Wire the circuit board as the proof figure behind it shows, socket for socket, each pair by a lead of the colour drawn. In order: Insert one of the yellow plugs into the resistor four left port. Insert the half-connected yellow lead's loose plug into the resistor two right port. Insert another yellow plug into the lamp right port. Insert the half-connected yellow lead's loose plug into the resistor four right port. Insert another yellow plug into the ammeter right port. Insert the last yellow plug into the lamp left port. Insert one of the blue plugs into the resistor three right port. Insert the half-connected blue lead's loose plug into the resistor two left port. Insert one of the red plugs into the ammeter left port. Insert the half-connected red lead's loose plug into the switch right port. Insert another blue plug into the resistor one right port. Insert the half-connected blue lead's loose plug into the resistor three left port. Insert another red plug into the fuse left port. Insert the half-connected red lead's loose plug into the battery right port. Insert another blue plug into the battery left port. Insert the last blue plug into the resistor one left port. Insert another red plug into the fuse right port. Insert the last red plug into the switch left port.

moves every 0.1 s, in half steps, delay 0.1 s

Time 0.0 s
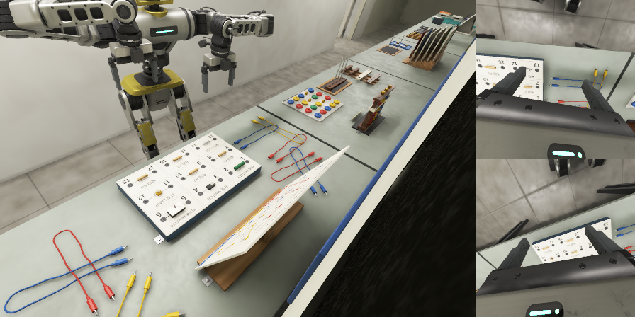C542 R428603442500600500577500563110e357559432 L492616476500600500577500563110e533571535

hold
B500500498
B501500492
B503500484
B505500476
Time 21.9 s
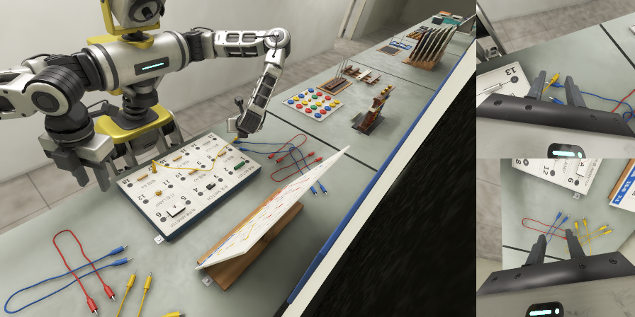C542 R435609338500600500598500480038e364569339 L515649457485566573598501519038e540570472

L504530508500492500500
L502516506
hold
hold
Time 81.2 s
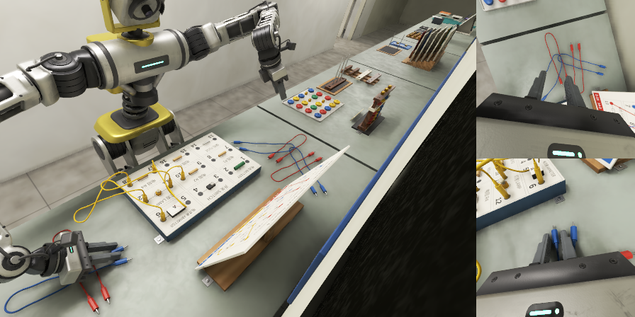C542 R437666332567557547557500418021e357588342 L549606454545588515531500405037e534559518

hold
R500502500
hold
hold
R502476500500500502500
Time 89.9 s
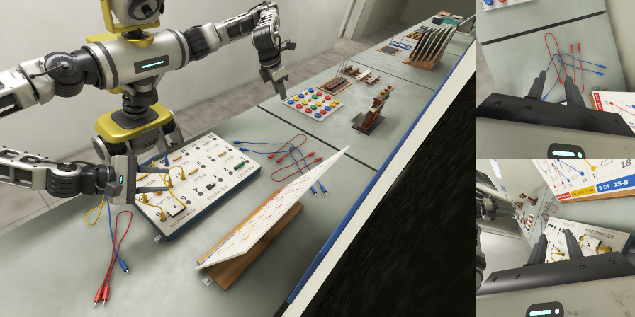C542 R465627358586537536503566425038e351587346 L549606454545588515531500405037e534559518

R438554400458546510500
R427556405455544514500
R423558413453542520500
R427560427451536524500
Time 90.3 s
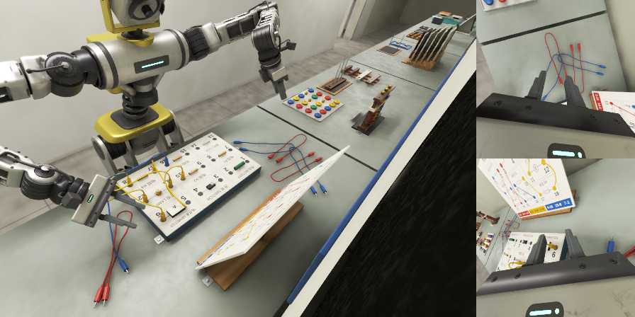C542 R451639337587549492471538412038e343577353 L549606454545588515531500405037e534559518

R434564443455528528500
R453560462465522525500
R473556477477514519500
R490538490488508512500
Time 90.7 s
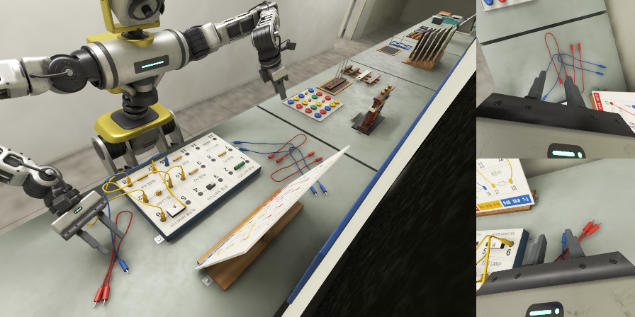C542 R439652327573556461450505413038e344574352 L549606454545588515531500405037e534559518

R498520496
R502506498
hold
hold
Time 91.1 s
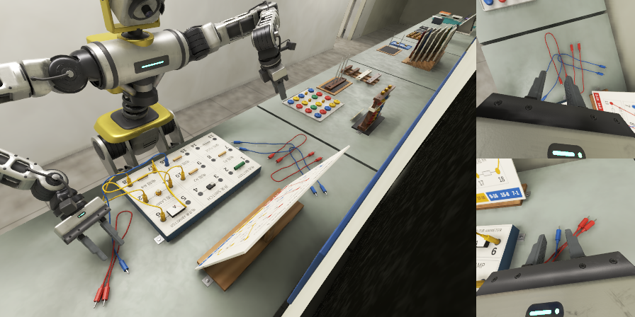C542 R439656326570558457448500415038e345578350 L549606454545588515531500405037e534559518

hold
R508516496500500500493
R516532491500502500489
R523544487
R523544487
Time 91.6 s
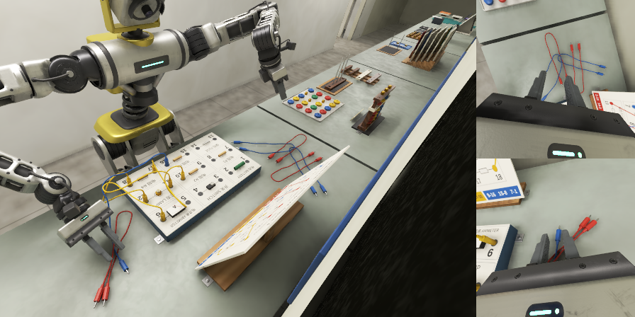C542 R441659325570558457448500415027e346582349 L549606454545588515531500405037e534559518

R516534491
R508518494
hold
R500502498
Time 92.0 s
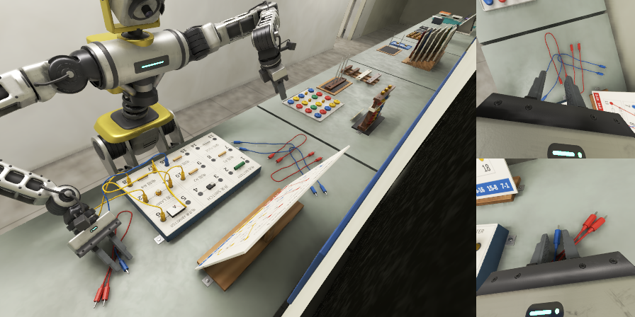C542 R444666323570558457447500415027e349590347 L549606454545588515531500405037e534559518

R500502498500502500473
hold
R502502500500500500500
hold
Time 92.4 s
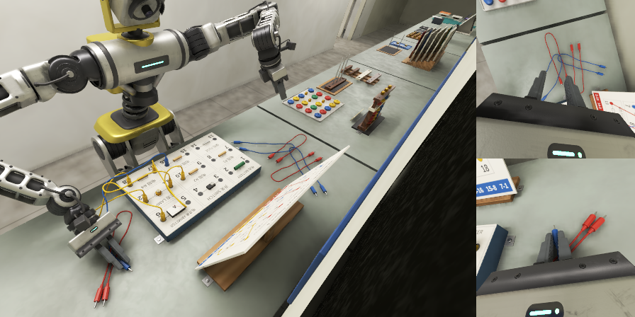C542 R444666322569557456447500415011e349590347 L549606454545588515531500405037e534559518

hold
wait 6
Re498506504
hold
Re494508506
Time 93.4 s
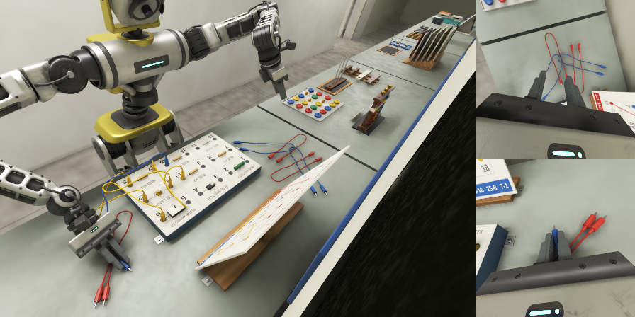C542 R444666322569557456447500415011e349590348 L549606454545588515531500405037e534559518

hold
Re492510508
R498494502
R498476502500498500500
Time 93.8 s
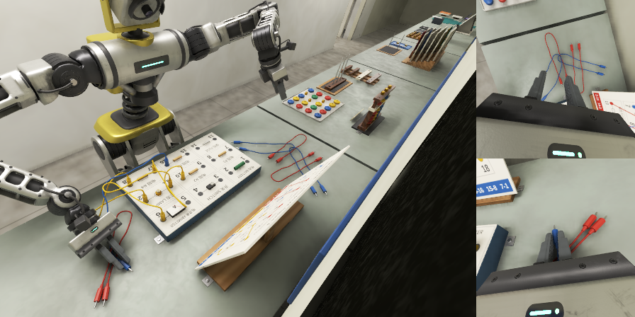C542 R444666322569557456447500415011e348592349 L549606454545588515531500405037e534559518

R502452504500494500500
R502432512500484502500
R501420520500472502500
R503422532502458504500
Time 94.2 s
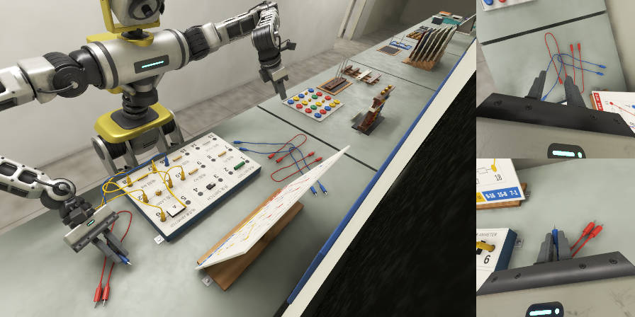C542 R444657324571558460452500412011e348581348 L549606454545588515531500405037e534559518

R503436540502450508500
R500450544502446510500
R500462546502444508500
R500472546502444508500
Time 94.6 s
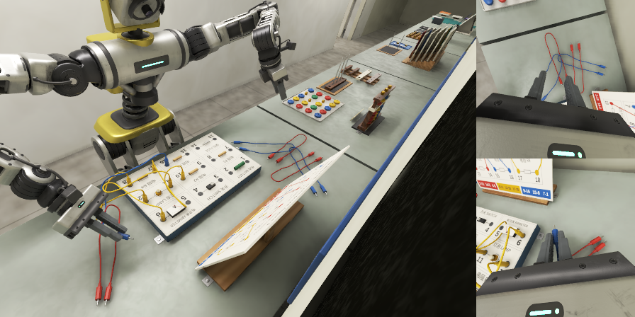C542 R445643332577562487484499401011e348563351 L549606454545588515531500405037e534559518

R502480548500444510500
R502484550498444510500
R502488552498444510500
R502492552498444510500
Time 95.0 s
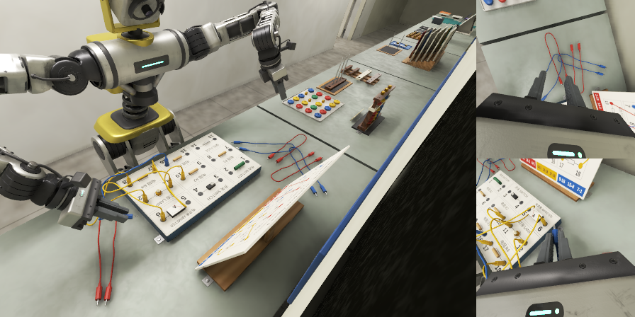C542 R445638342572567518525498403011e346565352 L549606454545588515531500405037e534559518

R502496552498446510500
R504498556496446510500
R510502560496448510500
R520506563496454508500
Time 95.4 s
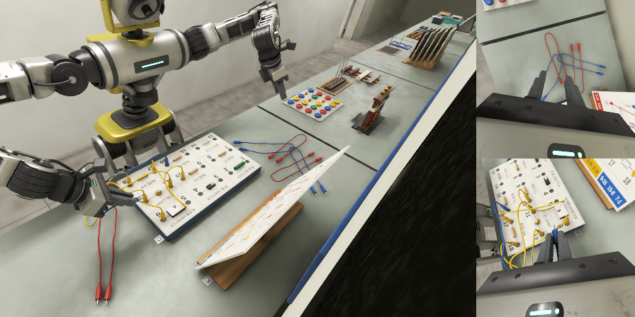C542 R446637353554573542562499421011e348578348 L549606454545588515531500405037e534559518

R532508567496466506500
R543504572496482504500
R551500574
R553500572
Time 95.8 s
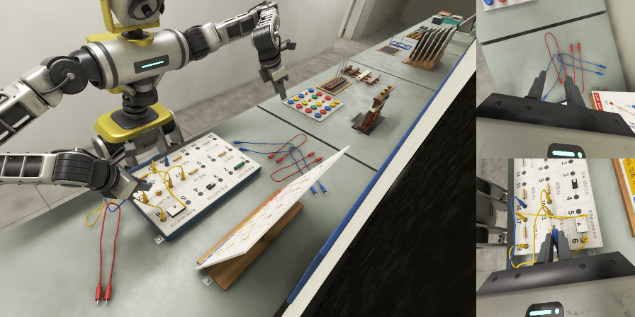C542 R452638367539576551579500439011e359606345 L549606454545588515531500405037e534559518

R553500572
R553500570
R553500570
R553500570
